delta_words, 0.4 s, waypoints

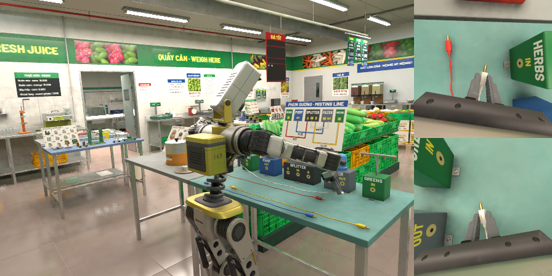R 649 512 1346, 36 90 -25, -55 -1 -83, 15. L 209 478 1876, -10 92 38, 92 -6 40, 15. Base. Camera 552, -1 15 99, 100 5 0

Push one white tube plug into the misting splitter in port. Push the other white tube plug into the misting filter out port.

R up 11 away 7 tipnear 1 ccw 16 close 15 L right 38 up 26 near 40 tipnear 1 cw 17 tipright 4 close 14 B500500500
